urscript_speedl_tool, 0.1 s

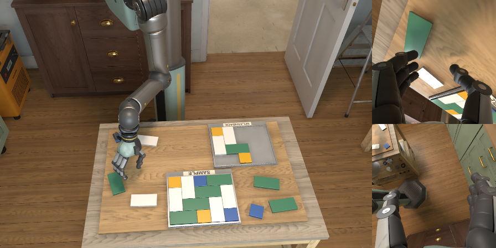R -671 731 1577, -9 80 -60, -99 1 16, 126, tips 0 -75 145, 23 74 147, 0 74 147, -23 74 147. L -219 1142 776, -6 96 -29, 74 24 63, 59, tips 0 39 145, 23 -37 147, 0 -37 147, -23 -37 147. Base. Camera 2063, 0 75 66, 100 0 0

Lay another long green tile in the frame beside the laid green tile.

speedl(in_tool([0.000, 0.000, 0.000, 0.00, 0.00, 0.00]), a=5) # right
rq_move(0) # right
set_thumb([0.000, 0.000, 0.000]) # right
set_index([0.000, 0.000, 0.000]) # right
set_middle([0.000, 0.000, 0.000]) # right
set_ring([0.000, 0.000, 0.000]) # right
speedl(in_tool([0.079, -0.151, 0.078, -0.47, 0.53, 0.85]), a=5) # left
rq_move(135) # left
set_thumb([0.000, 0.000, 0.000]) # left
set_index([0.000, 0.000, 0.000]) # left
set_middle([0.000, 0.000, 0.000]) # left
set_ring([0.000, 0.000, 0.000]) # left
set_base([0.000, 0.000, 0.00])
